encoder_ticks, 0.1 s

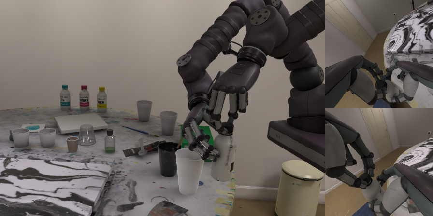R joints -28 45 -19 93 83 43 -51, 574 139 195, -32 77 -56, 93 36 -3, 43, tips 16 10 140, 24 68 142, 7 69 141, -10 36 58, -23 36 52. L joints -47 17 -28 123 -65 41 95, 573 143 260, -1 0 -100, -88 -47 1, 17, tips 16 -25 139, 25 -54 139, 5 -60 141, -10 -36 57, -23 -35 52. Torso joints 485. Camera 916 749 484, -29 -92 -27, -96 29 4
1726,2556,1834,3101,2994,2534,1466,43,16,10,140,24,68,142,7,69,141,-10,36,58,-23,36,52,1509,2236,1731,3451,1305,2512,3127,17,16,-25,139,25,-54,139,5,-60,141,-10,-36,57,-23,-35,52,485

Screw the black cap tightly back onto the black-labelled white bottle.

1726,2555,1834,3101,2994,2535,1467,28,20,59,125,20,41,132,5,43,130,-10,36,58,-23,36,52,1589,2174,1758,3487,1310,2314,2805,2,19,-64,123,20,-36,131,5,-38,130,-10,-36,57,-23,-35,52,485
